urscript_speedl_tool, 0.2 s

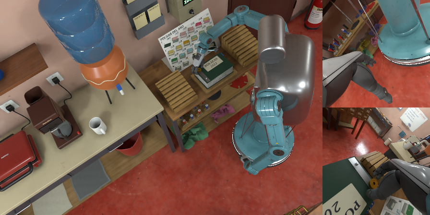R 0 1491 1087, 0 100 0, -67 0 -74, 45, tips 16 17 124, 24 77 125, 6 78 126. L 271 1921 536, 4 99 -14, 31 -14 -94, 96, tips 15 12 123, 21 -106 124, 4 -106 125. Base. Camera 2327, -15 87 48, 99 17 0

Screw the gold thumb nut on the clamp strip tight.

speedl(in_tool([0.000, 0.000, 0.000, -0.02, -0.01, -0.01]), a=5) # right
rq_move(134) # right
set_thumb([0.000, 0.000, 0.000]) # right
set_index([0.000, 0.000, 0.000]) # right
set_middle([0.000, 0.000, 0.000]) # right
speedl(in_tool([0.000, 0.000, 0.000, 0.00, 0.00, 0.00]), a=5) # left
rq_move(0) # left
set_thumb([0.000, 0.000, 0.000]) # left
set_index([0.000, 0.000, 0.000]) # left
set_middle([0.000, 0.000, 0.000]) # left
set_base([0.000, 0.000, 0.00])
